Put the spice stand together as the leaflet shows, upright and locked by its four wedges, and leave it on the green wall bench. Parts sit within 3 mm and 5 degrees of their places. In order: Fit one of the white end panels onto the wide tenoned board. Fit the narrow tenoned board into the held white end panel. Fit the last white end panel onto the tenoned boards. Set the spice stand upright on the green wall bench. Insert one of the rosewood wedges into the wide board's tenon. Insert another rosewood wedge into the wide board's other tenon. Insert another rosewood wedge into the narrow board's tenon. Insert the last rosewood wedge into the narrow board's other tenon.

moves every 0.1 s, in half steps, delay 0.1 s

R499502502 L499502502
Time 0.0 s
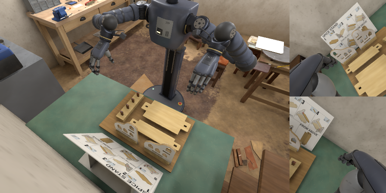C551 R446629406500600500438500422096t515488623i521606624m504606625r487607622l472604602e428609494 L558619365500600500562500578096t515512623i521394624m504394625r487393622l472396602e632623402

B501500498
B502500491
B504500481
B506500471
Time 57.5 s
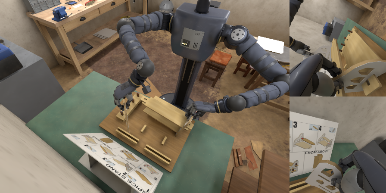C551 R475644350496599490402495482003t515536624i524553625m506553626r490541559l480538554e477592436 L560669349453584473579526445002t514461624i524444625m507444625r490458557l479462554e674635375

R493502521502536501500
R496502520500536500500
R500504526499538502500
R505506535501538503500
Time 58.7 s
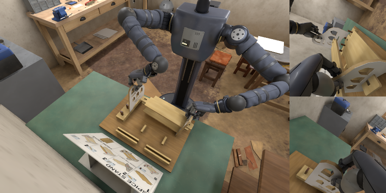C551 R488649385486599495417491554002t515536624i524553625m506553626r490541558l480538554e480579439 L560669349453584473579526444002t514461624i524444625m507444625r490458557l479462554e674635375

R518550525503502499500
R511538515
R506522507
R502508501
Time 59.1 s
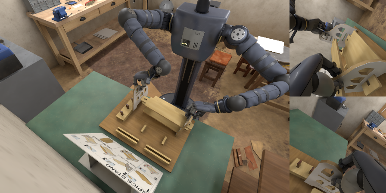C551 R492658391486599497418490557002t515536624i524553625m506553626r490541558l480538554e480582438 L560669349453584473579526445002t514461624i524444625m507443625r490458557l479462554e674635375

hold
hold
R510506491501500498500
R519508486503500497500
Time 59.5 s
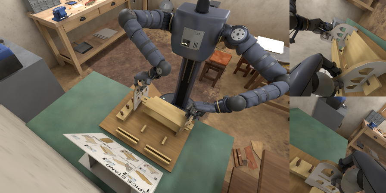C551 R493658392486599497418490557002t515536624i524553625m506553626r490541558l480538554e480582437 L560669349453584473579526445002t514461624i524444625m507444625r490458557l479462554e674635375

R520508484
R514504488
R508504492
R502504494
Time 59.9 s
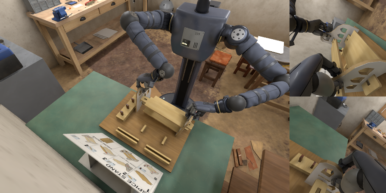C551 R496659389487599498418490557003t515536624i524553625m506553626r490541558l480538554e483584434 L560669349453584473579527445002t514461624i524444625m507443625r490458557l479462554e674635375

R502504496
R501506498
R501506498
R501506498
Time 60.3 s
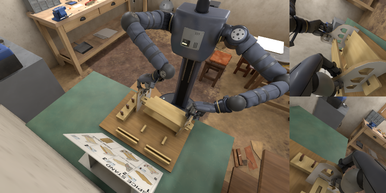C551 R497660389487599498418490557003t515536624i524553625m506553626r490541558l480538554e483584434 L560669349453584473579526445002t514461624i524444625m507443625r490458557l479462554e674635375

R501504498
R502504496
R502502494
R504500495
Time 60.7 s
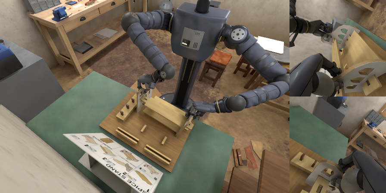C551 R498661388487599498418490557002t515536624i524553625m506553626r490541558l480538554e484585433 L560669349453584473579526445002t514461624i524444625m507443625r490458557l479462554e674635375

R503500497
R503500497
R504500495
R504500495
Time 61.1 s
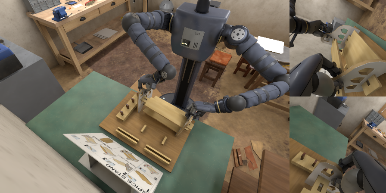C551 R499660388487599498418490557002t516536624i524553625m506553626r490541558l480538554e484585433 L560669349453584473579526445002t514461624i524444625m507443625r490458557l479462554e674635375

R505502493
R507502494
R507504494
R507504494
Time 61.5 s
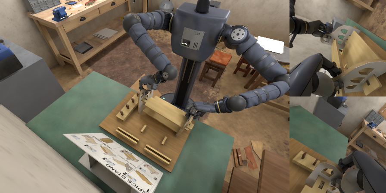C551 R500660387487599498418490557002t516536624i524553625m506553626r490541558l480538554e486585432 L560669348453584473579526445002t514461624i524444625m507444625r490458557l479462554e674635375

hold
R501502498
hold
hold
R507502494
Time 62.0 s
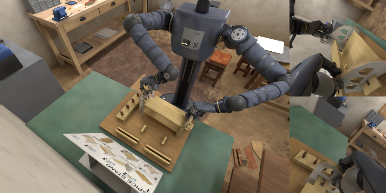C551 R501660386487599498418490557002t516536624i524553625m506553626r490541558l480538554e486585431 L560669348453584473579526445002t514461624i524444625m507444625r490458557l479462554e674635375

R514502488
R516504487501498498500
R514504488
R508502492499500497500 L497508501500500496500
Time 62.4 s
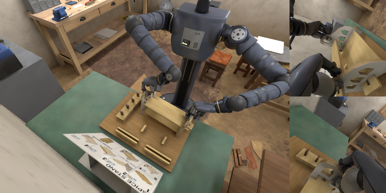C551 R504660384488599499418491556002t515536624i524553625m506553626r490541558l480538554e488586429 L560669348453584473579526445002t514461624i524444625m507443625r490458557l479462554e674635375

R499500497 L497506503
R495500502497502497500 L493500506496500494500
R494500504495502496500 L491494507493500491500
R494498504495502496500 L488486508491498490500
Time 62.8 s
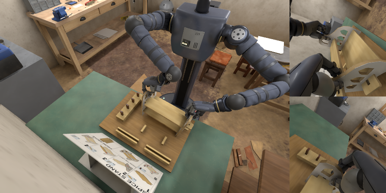C551 R504660383490599497418493557003t515536624i524553625m506553626r490541558l480538554e488586429 L560669349456585471580522444002t514462624i524445625m507444625r490458557l479462554e673634374

R491498505497502497500 L487480510491498490500
R493498506498502495500e491486511 L489480511493498491500
R493498506496502494500 L490484509493498491500
L493488506494498493500
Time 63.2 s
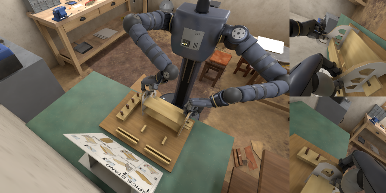C551 R503660384493600495419497558003t515536624i524553625m506553626r490541558l480538554e486585431 L558665350463586465582513445002t515461624i524445625m507443625r490458557l479462554e670632371

R497498503 L494490504
R491486501 L488484502498500499500
R481472499 L480470500e480490485
R465456496 L466454499e464486476
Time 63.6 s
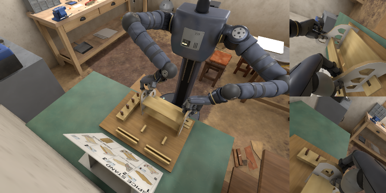C551 R502658384494600494419498559003t515536624i524553625m506553626r490541558l480538554e485584433 L556662351465586463583510445002t515461624i524445625m507443625r490458557l479462554e668632370

R451446497 L452446495
R438452493 L438452493
R426464491e484472528 L427464493
R418482489e489472526 L420480490
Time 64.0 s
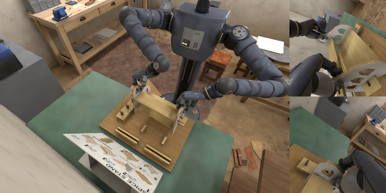C551 R490648383494600494419499559003t515536624i524553625m506553626r490541558l480538554e481579438 L545652349465586463583510445002t515461624i524445625m507443625r490458557l479462554e658630364

R416492489e487486521 L416492489
R413498490e482502518 L415498491
R413500490e480508516 L414500492
R415502491 L415500491
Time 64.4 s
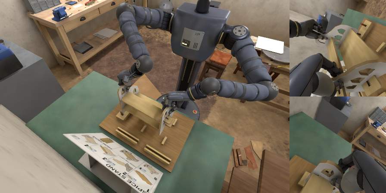C551 R472646380494600494419499559003t515536624i524553625m506553626r490541558l480538554e478577442 L527650347466586463583509445002t515461624i524445625m507443625r490458557l479462554e639631359

R416500489 L415498491
R416500489 L415498491
R415500491 L415500491
R415500491 L417500491
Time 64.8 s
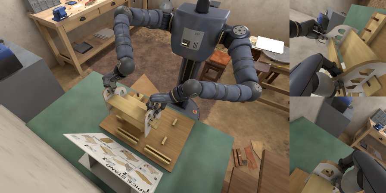C551 R453646377494600494419499559003t515536624i524553625m506553626r490541558l480538554e474581444 L508650344466587463583509445002t515461624i524445625m507443625r490458557l479462554e621630358

R416500489 L417498491
R418500489 L418498489
R424500490 L421500491
R440500492 L440500494
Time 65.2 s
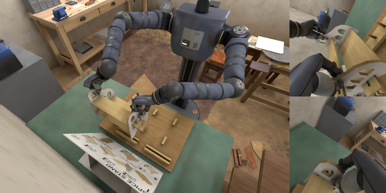C551 R435646375494600494419499559003t515536624i524553625m506553626r490541558l480538554e473586442 L490650342466587463583509445002t515461624i524445625m507443625r490458557l479462554e602628361

R458498496 L458498496499498502500
R481498499 L482498497
hold
L504496502
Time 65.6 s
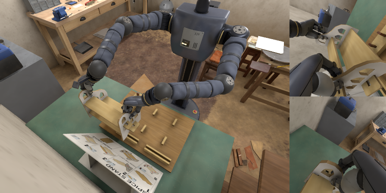C551 R427646374494600494419499559003t515536624i524553625m506553626r490541558l480538554e474591439 L481650341466586463583509445002t515461624i524445625m507443625r490458557l479462554e591625365

hold
hold
B501500496
B502500485
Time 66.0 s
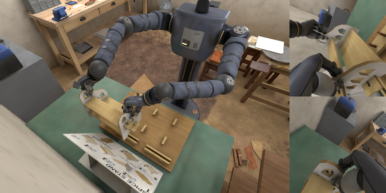C551 R427646374494600494419498559003t515536624i524553625m506553626r490541558l480538554e474591439 L482650341466586463583510445002t515461624i524445625m507443625r490458557l479462554e591625365

B504500470
R496500505 L496500505 B505499455
B507499444
R495502507 L495500507 B508499436
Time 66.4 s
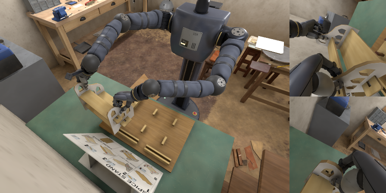C551 R415646390493600495426498567003t515536624i524553625m506553626r490541558l480538554e470591448 L466650351462586467577510437002t514461624i524445625m507443625r490458557l479462554e580625364

L498500506 B508499432
R503498503 B508499432
R504496502 B508499436
B507500444
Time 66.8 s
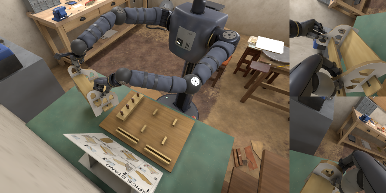C551 R398646427492600496441499581003t515536624i524553625m506553626r490541558l480538554e463591470 L440650378456586475562510422002t514461624i524445625m507443625r490458557l479462554e553625366

R492506488 B505500454
R488508482501500498500 L489508485 B504500467
L491508485 B502500481
R495500491 L497500492
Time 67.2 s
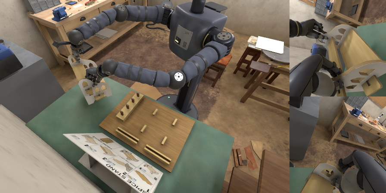C551 R391646448492600497451499587003t515536624i524553625m506553626r490541558l480538554e462593483 L426650395453586481552509415002t514461624i524445625m507443625r490458557l479462554e535625371

R499496493 L504496495
L502496496
R492500494500500500500
R487502495
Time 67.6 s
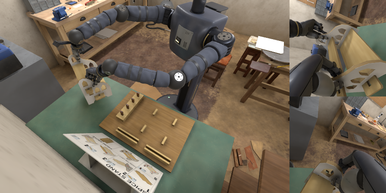C551 R392646448492600497452499587003t515536624i524553625m506553626r490541558l480538554e462594482 L427649394453586481552510415002t514461624i524445625m507443625r490458557l479462554e534625371

R487502495500500500500
hold
hold
hold
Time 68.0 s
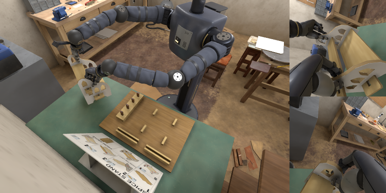C551 R391646448492600497452499587003t515536624i524553625m506553626r490541558l480538554e462594482 L426650395453586481552510415002t515461624i524445625m507443625r490458557l479462554e534625372

R493502495 L496502498
hold
hold
hold
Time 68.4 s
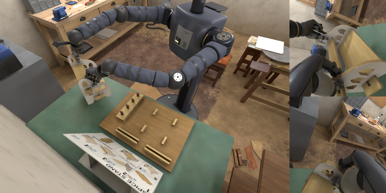C551 R391646448492600497451499587003t515536624i524553625m506553626r490541558l480538554e462594482 L427650395453586481552510415002t515461624i524445625m507443625r490458557l479462554e534625371

R493502495 L497502497
R492514494 L495516496
R490530492 L494532493
R491548490 L492550492501500498500
R490562487501502498500 L493562491
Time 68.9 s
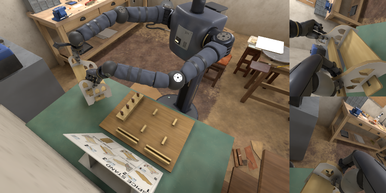C551 R391649448492600497452499587003t515536624i524553625m506553626r490541558l480538554e462596482 L427653395453586481552510415002t515461624i524445625m507443625r490458557l479462554e534627372

R490566487 L495566491503498499500
R490562487 L495562491
R490550492 L494550493
R492538494 L494536498
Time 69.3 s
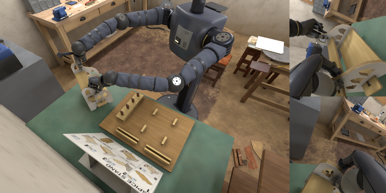C551 R391663446493600497452499588003t515536624i524553625m506553626r490541558l480538554e463605478 L426667393454587482553510416002t514461624i524445625m507443625r490458557l479462554e535633374

R491526496 L496524498
R492516494 L494516498
R492510492 L495510496
R492506492
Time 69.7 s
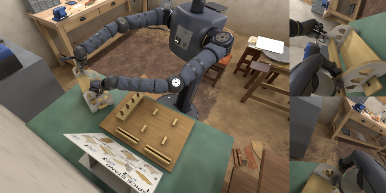C551 R391669447492600497452499588003t515536624i524553625m506553626r490541558l480538554e463609478 L426673393454587482553510416002t514461624i524445625m507443625r490458557l479462554e535636375

hold
hold
hold
hold
L492506494
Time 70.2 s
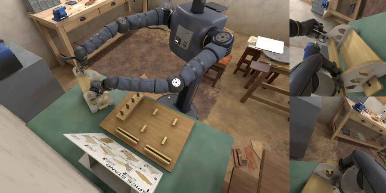C551 R391669446492600497452499588002t515536624i524553625m506553626r490541558l480538554e463609477 L427673393454587482552510415002t514461624i524445625m507443625r490458557l479462554e535636375

L490506494
L490508494
hold
hold
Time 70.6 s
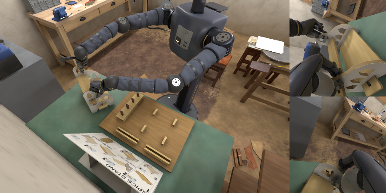C551 R391669447492600497452499588003t515536624i524553625m506553626r490541558l480538554e463609477 L426673393454587482552510415002t514461624i524445625m507443625r490458557l479462554e535636375

Rt505539479i495483491m498479487l500500501 Lt506464480i496520491m498518490
Rt502520493i498492497m499490495l499500500 L491508496t503481493i498510497m499509496
Rt500499500i501500500m501500500l501500500 Lt501500500i501500500m501500500
Rt500498500i501502500m500501500l501500500 Lt501502500i503499500m500499500
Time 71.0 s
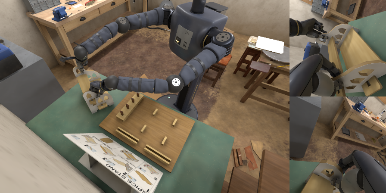C551 R391669447492600497452499588004t515535625i524553625m506553626r490541558l479538554e463609477 L426673393454587482552510415003t514462624i522444626m507443625r490458557l479462554e535636375

Rt500498500i500503500m500503500 Lt500502500i501497500m500497500
Rt500498500i500504500m500504500 Lt500503499i500496499m500497499
Rt500493499i500508500m500511499r500500502l500500501 Lt500508500i500490500m500492500r500500502l500500501
Rt500490499i500512500m500514499r500498503l500500503 Lt501511500i500485499m500490500l500500502
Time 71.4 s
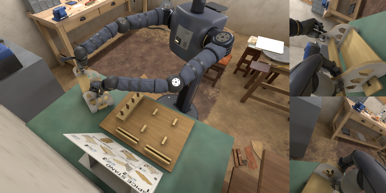C551 R391669446492600497452499588011t515531625i525557625m507557626r490541558l480538554e463609477 L426673393454587482553510416010t514466624i523441625m507439625r490458557l479462554e535636376

Rt500493500i499510500m499510499r500498504 Li500486499m499493500r500501506l501500502
Rt500497500i499506500r500498503 Li500494500l501500502
Rm500501500r500500502l500500501 Li500501501r500501504
Rt500501500r500500502 Li500504501r500500505l501500501
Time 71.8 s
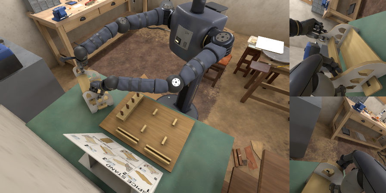C551 R391669447492600497452499588030t515523624i524568625m506569625r490539563l479538557e463609477 L426673393454587482552510416031t515475624i523427625m506431625r490460562l479462557e535636375

R488506493l500501501 Lr500500505l500499501
Rr500500502 Lr500500506
Rl500501501 Ll500499501
R496498498503502499500r500501501 L495500496l500500501
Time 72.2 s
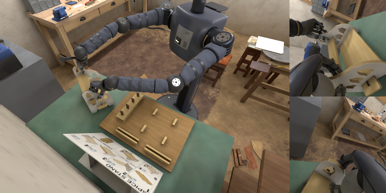C551 R391669447492600497452499588030t515524624i524569625m506569625r491539565l479538558e463609477 L426673393453587482552510415030t515476624i523431625m506431625r490460568l478461558e535636375

R510488506l500500501 L503490499
R528472516 L510472502
R546458526l500500501 L520454508r500500499e528482453
R547456528 L522454509r500500498
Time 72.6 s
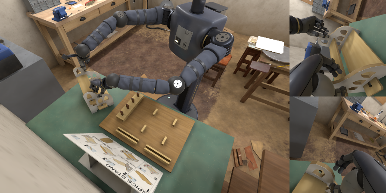C551 R396664449492600498453498588030t515524624i524569625m506569625r491540566l479539559e460603485 L429668393454587482553510416030t515476624i523431625m506431625r490460569l478462559e536636373

R536466522 L517466507
R518484510 L506484502r500500498
hold
R495504496 L493502497
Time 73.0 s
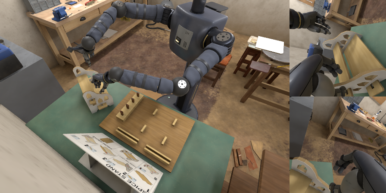C551 R404658454492600498453498588030t515524624i524569625m506569625r491540566l479539560e458593497 L433661395454587482553510416030t515476624i523431625m506431625r490460567l478462559e539633368

Lr500500499
hold
hold
R493504495
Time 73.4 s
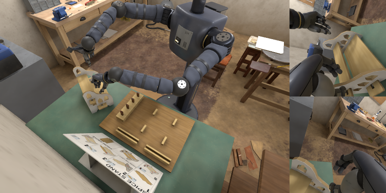C551 R404658454493600498453498588030t515524624i524569625m506569625r491540566l479539560e458593497 L433661395454587482553510416030t515476624i523431625m506431625r490460566l478462559e539633368

R492506494
L494502498
R495504496
hold
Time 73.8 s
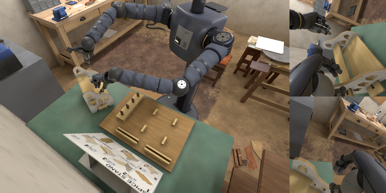C551 R403658454493600498453498588030t515524624i524569625m506569625r491540566l479539560e458593496 L432661395454587482553510416030t515476624i523431625m506431625r490460566l478462559e539633368

hold
L494504498
Lt500501501i500498501
Lt500508502i499489502m499507496
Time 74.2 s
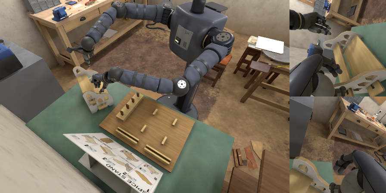C551 R403658453493600498453498588030t515524624i524569625m506569625r491540566l479539560e458593496 L432661395454587482553510416030t515476624i523431626m506431625r490460566l478462559e539633368

Lt500521502i496476501m499521478
Lt500530499i496470498m500522463
Lt500527497i494476496m500513461
Lm501505474
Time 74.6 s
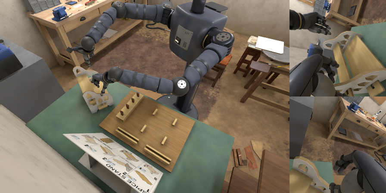C551 R403658454493600498453498588030t515524624i524569625m506569625r491540566l479539560e458593496 L433661395454587482553510416058t515501625i520402626m505454594r490460566l478462559e539633368

Li496496498m501501489
Lm500501495
hold
Ri500501500
Rt500496501i499506502m499496498
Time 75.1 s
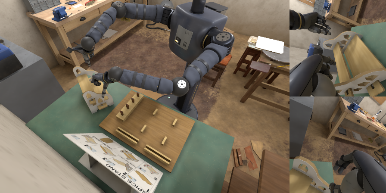C551 R403658454493600498453498588030t515524624i524569625m506569625r491540566l479539560e458593496 L433661395454587482553510416071t515512623i515395623m506456575r490460566l478462559e539633368

Rt500485502i497518503m499483486
Rt500473501i496526501m499477470
Rt500470498i495528497m500481460
Rt500479497i494518496m501492467
